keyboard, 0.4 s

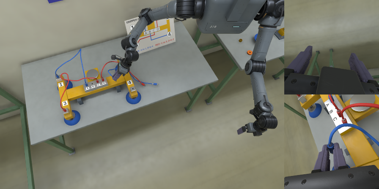R -170 1104 657, -56 78 -28, -9 28 96, 15. L 672 1156 298, 0 100 0, -100 0 -1, 94. Base. Camera 1335, 1 90 43, 100 -1 0

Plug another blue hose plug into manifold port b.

R> a51 f4 s18 i4 e15 j6 x14
